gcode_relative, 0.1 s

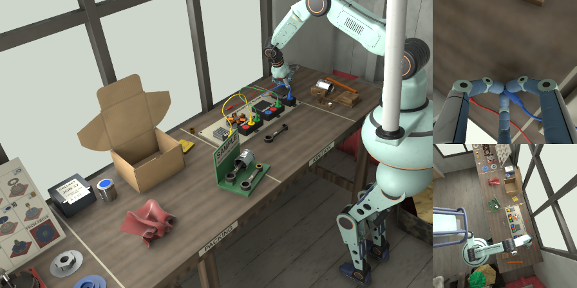R 567 -97 15, -3 -38 -92, 13 91 -38, 9, tips 0 -11 131, 12 5 132, -12 6 132. Base. Camera -496 1326 947, 62 -53 -58, -70 -70 -11

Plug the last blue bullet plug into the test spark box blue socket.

G91 G1 X-0.1 Y-9.4 Z-0.7 A0.0 B0.0 C0.0 S0.0
